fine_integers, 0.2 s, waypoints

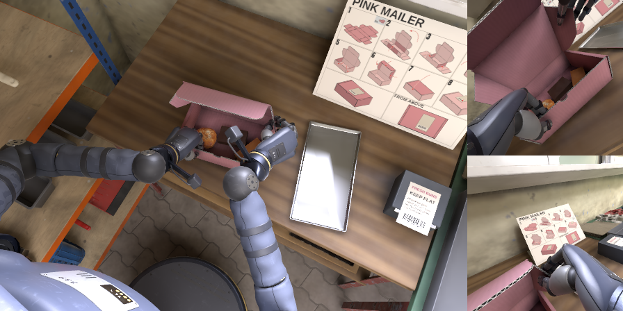R 606 -89 176, 66 43 -62, 64 -75 16, 0, tips 16 39 124, 21 52 126, 4 52 124, -13 50 122, -28 49 109. L 490 86 59, 14 0 -99, -99 2 -14, 0, tips 15 -40 124, 20 -53 126, 4 -53 125, -13 -50 121, -27 -51 109. Base. Camera 219 -228 981, 31 22 -93, 46 -89 -6
60624,-8899,17630,-24876,-10246,-12903,0,1552,3885,12400,2111,5222,12613,431,5176,12439,-1259,5003,12220,-2782,4905,10907,49015,8623,5857,-21187,21719,-1510,0,1550,-4042,12355,2003,-5345,12617,442,-5251,12515,-1261,-5042,12147,-2725,-5059,10898,0,0,0

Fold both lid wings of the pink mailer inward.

59774,-8466,17445,-23937,-11700,-12515,0,1555,4094,12350,2111,5094,12521,430,5183,12442,-1263,4999,12220,-2774,4902,10908,48977,8641,5166,-21198,21771,-1402,0,1569,-5500,11800,1960,-3955,12034,449,-5058,12442,-1246,-4956,12114,-2723,-5092,10893,10,0,-1
